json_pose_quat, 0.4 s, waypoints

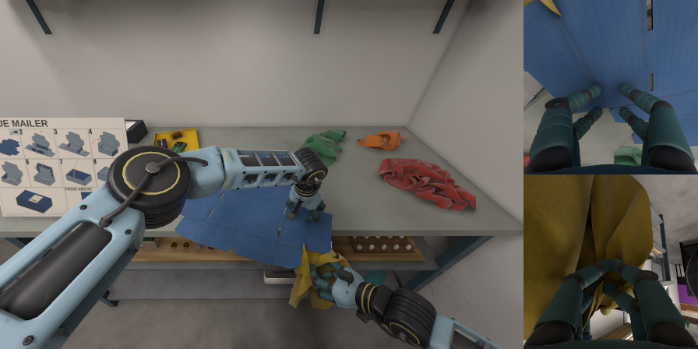R 370 -144 772, 59 57 -57, -71 71 -2, 0, tips 19 -4 131, 19 6 133, -19 -5 127, -19 -19 133. L 530 -134 843, 23 -14 -96, 58 82 2, 23, tips 19 20 131, 19 -20 131, -19 -20 132, -19 20 131. Base. Camera 135 -1 1329, 76 0 -65, 0 -100 0
{"right": {"position": [0.370, -0.144, 0.772], "rotation": [0.431, -0.342, 0.818, 0.170], "gripper": 0.000, "thumb": [0.019, -0.004, 0.131], "index": [0.019, 0.006, 0.133], "middle": [-0.019, -0.005, 0.127], "ring": [-0.019, -0.019, 0.133]}, "left": {"position": [0.530, -0.134, 0.843], "rotation": [0.132, 0.300, 0.944, -0.034], "gripper": 0.023, "thumb": [0.019, 0.020, 0.131], "index": [0.019, -0.020, 0.131], "middle": [-0.019, -0.020, 0.132], "ring": [-0.019, 0.020, 0.131]}, "base": [0.000, 0.000, 0.000]}

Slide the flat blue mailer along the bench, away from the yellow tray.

{"right": {"position": [0.352, -0.156, 0.811], "rotation": [0.244, -0.449, 0.850, 0.130], "thumb": [0.019, 0.020, 0.117], "index": [0.019, -0.031, 0.106], "middle": [-0.019, -0.030, 0.108], "ring": [-0.019, 0.024, 0.108]}, "left": {"position": [0.531, -0.135, 0.836], "rotation": [0.133, 0.299, 0.944, -0.041], "gripper": 0.025, "thumb": [0.020, 0.021, 0.132], "index": [0.019, -0.021, 0.131], "middle": [-0.019, -0.021, 0.131], "ring": [-0.019, 0.021, 0.131]}}
